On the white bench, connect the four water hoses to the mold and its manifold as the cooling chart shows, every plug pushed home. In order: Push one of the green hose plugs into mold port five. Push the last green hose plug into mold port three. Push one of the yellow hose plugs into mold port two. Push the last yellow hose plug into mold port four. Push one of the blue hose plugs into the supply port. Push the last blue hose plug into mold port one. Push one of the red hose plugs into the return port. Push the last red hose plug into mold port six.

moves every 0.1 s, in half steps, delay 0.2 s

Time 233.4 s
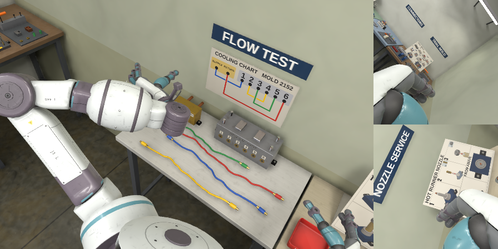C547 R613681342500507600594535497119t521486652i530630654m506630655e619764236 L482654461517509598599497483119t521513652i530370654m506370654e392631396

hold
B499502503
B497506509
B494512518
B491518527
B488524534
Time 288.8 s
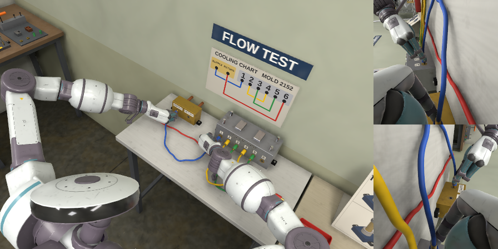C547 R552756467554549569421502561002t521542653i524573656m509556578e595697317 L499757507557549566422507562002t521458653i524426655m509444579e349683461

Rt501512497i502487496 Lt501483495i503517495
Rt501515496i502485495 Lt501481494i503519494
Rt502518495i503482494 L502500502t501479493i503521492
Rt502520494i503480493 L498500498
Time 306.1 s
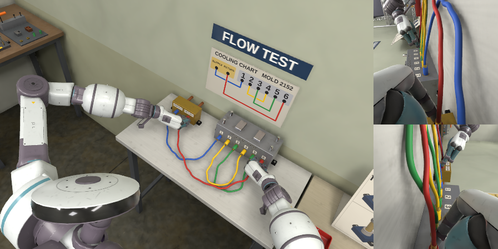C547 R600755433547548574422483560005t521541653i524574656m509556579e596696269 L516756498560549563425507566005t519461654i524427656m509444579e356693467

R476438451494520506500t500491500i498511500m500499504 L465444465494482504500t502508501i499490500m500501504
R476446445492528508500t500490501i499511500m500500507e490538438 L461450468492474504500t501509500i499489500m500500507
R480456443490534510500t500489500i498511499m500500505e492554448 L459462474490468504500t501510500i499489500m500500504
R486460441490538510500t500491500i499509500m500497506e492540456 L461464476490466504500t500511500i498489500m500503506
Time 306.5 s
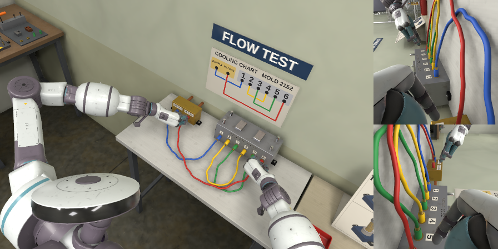C547 R596744426552550569428482567013t521535653i523581655m509555581e594694261 L510746493555551566421507561012t520466653i523421655m509445582e350696464

R484456443490536508500m500498505e491508472 L461464476490464504500t500507500m500502505
R482458447490534508500m500500506e493494482 L457462474490464504500t500503500i499496500m500500506
R484464457492528506500e498500490 L459466474490466504500
R489476468494520506500e498500496 L465468477492470504500
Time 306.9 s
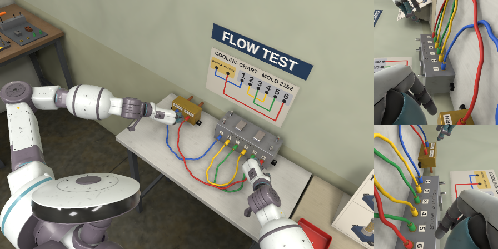C547 R592734410565560547452483586029t521524653i522593655m509553589e592702250 L499737487533558574407508535030t521477653i522407655m509447589e343699462

R495488482496514504500 L473474481494476504500
R500496494 L481486487494482504500
L490488492496488504500
hold
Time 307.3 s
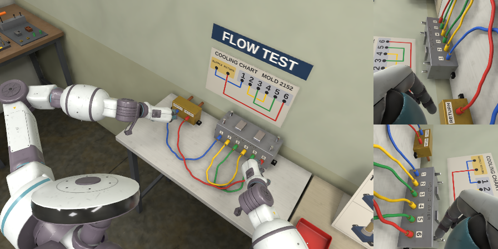C547 R590729404568564536465485593030t521523653i522593655m509554592e591702249 L491731482517563576401507515031t521477653i521407655m509446592e344696462

R500500500
L500500500
hold
hold
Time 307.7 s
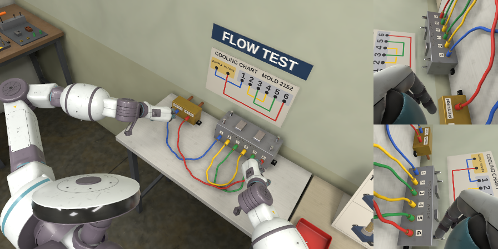C547 R590730404568564536465485593030t521523653i522593655m509554592e591702249 L490730482513564576401506512031t521477653i521407655m509446592e344696462

hold
hold
hold
hold
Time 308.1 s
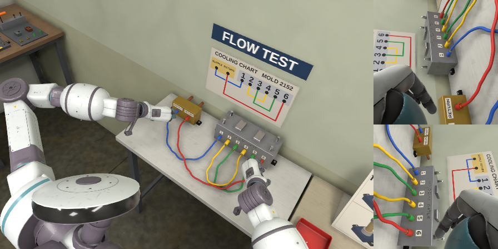C547 R590729404568564536465485593030t521523653i522593655m509554592e591702249 L490730482513564576401506512031t521477653i521407655m509446592e344695462

hold
hold
hold
hold
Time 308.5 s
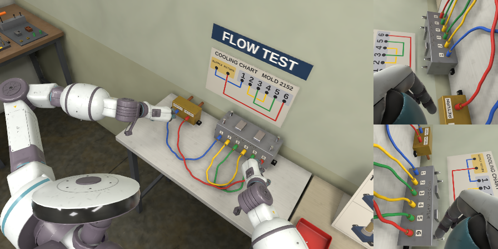C547 R590729404568564536465485593030t521523653i522593655m509554592e591702249 L490730482513564576401506512031t521477653i521407655m509446592e344695462

done
